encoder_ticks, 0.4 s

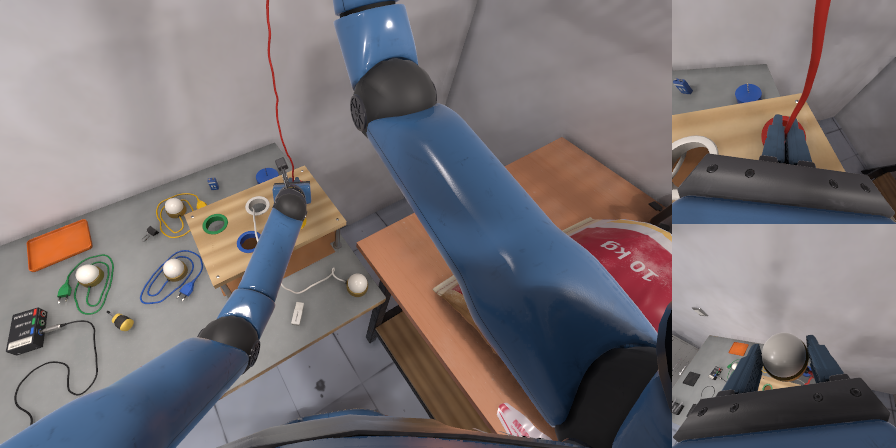R joints -14 86 64 24 -95 166, 757 52 1626, 61 58 -54, 68 -73 0, 61. L joints -21 28 62 -26 -36 -148, 756 21 1020, 85 -4 -53, -5 -100 0, 8. Torso joints 818. Base. Head -8 55. Camera 103 -10 1733, 57 -8 -82, -14 -99 0
1884,3025,2774,2322,963,3936,61,1811,2366,2750,1749,1640,359,8,818,0,0,2048,1958,2673

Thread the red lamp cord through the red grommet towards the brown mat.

1882,3015,2786,2318,960,3934,52,1811,2369,2732,1736,1656,374,28,818,0,0,2048,1958,2672
